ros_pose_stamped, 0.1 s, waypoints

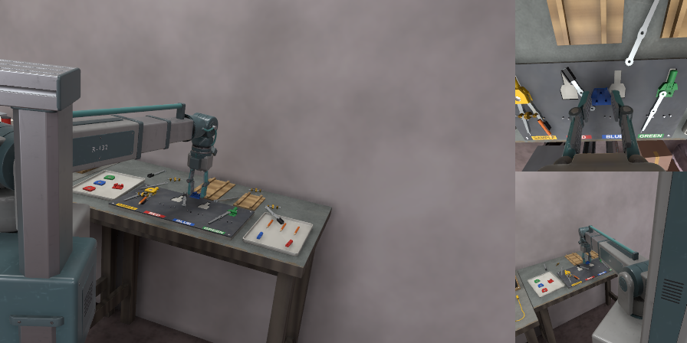R 594 -374 58, 0 0 -100, -42 -91 0, 33. Base. Camera -797 -334 607, 94 -16 -31, -12 -98 13
pose: {position: {x: 0.5939, y: -0.3741, z: 0.0584}, orientation: {x: -0.976, y: 0.217, z: -0.001, w: 0.002}}
gripper: {position: 0.0331}
base: {forward: 0.0000, left: 0.0000, turn_left: 0.000}

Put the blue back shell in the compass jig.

pose: {position: {x: 0.5765, y: -0.3990, z: 0.0451}, orientation: {x: -0.975, y: 0.220, z: 0.001, w: -0.001}}
gripper: {position: 0.0284}
base: {forward: -0.0003, left: -0.0004, turn_left: 0.000}
